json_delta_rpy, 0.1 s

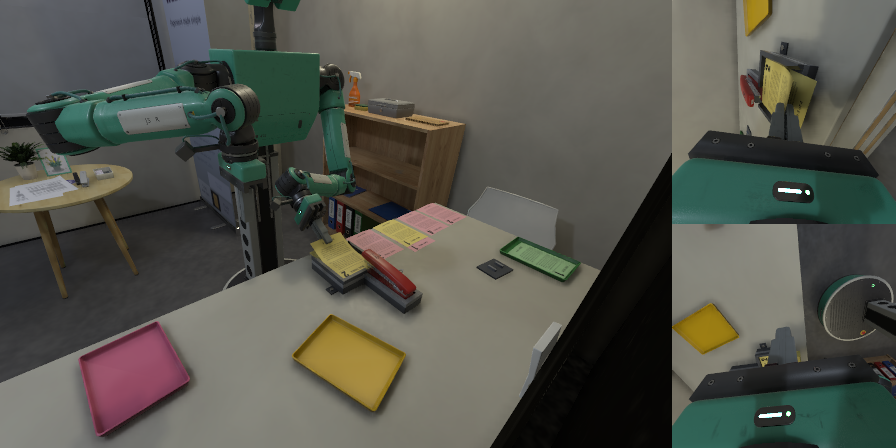R 583 -353 1070, 0 0 -100, -100 -1 0, 0. L 569 -131 919, 85 0 -53, -53 0 -85, 2. Base. Camera 1116 -569 1361, -66 57 -49, 64 77 4

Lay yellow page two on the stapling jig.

{"left": {"rotation": {"roll": -0.1, "pitch": 0.2, "yaw": 0.0}, "grip": 0.00}}
